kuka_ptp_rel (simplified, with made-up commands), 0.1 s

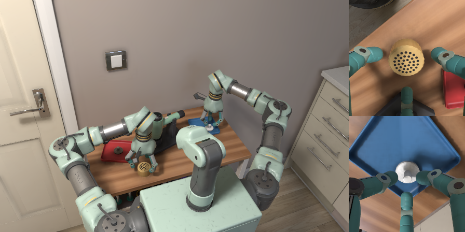R joints 94 48 -90 81 -125 113 -103, 561 -343 870, 0 0 -100, 16 -99 0, 28, tips 0 -22 146, 19 12 147, -19 11 147. L joints 84 18 -76 113 -138 131 131, 412 31 875, 0 0 -100, 9 100 0, 71, tips 0 44 147, 38 -21 147, -38 -22 147. Torso joints 250. Base. Camera -346 254 1821, 69 -31 -66, -36 -93 6

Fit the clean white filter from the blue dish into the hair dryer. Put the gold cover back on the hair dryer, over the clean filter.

R: PTP_REL {A1 -0.56, A2 0.13, A3 0.06, A4 0.29, A5 -0.01, A6 -0.58, A7 0.45}
R: GRIP(18.3)
R: SET_thumb({thumb_x 0.0, thumb_y 1.8, thumb_z 0.0})
L: PTP_REL {A1 -0.82, A2 0.06, A3 -0.45, A4 0.10, A5 -0.59, A6 -0.61, A7 0.28}
L: GRIP(63.3)
L: SET_thumb({thumb_x 0.0, thumb_y -0.6, thumb_z 1.0})
L: SET_index({index_x 2.5, index_y -1.8, index_z 1.0})
L: SET_middle({middle_x -1.5, middle_y -0.4, middle_z 1.0})
